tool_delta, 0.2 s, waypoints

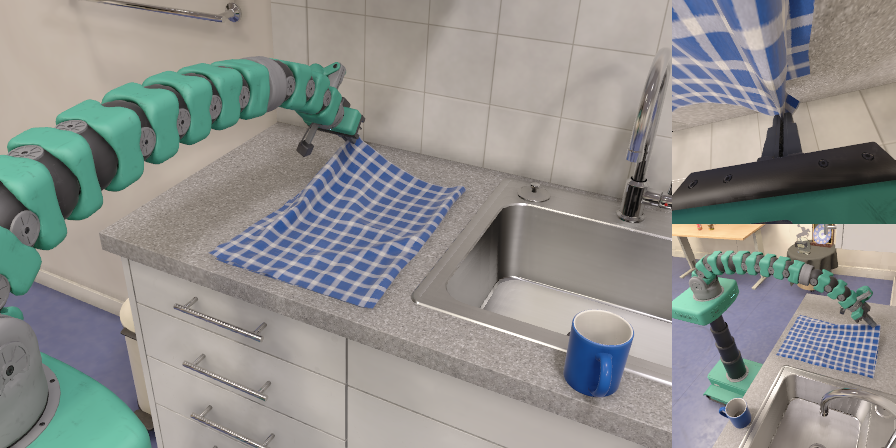R 26 621 1397, 35 68 64, -87 -1 49, 2. Camera 713, 0 51 86, 100 1 0

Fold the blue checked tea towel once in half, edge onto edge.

R504500508500499500498
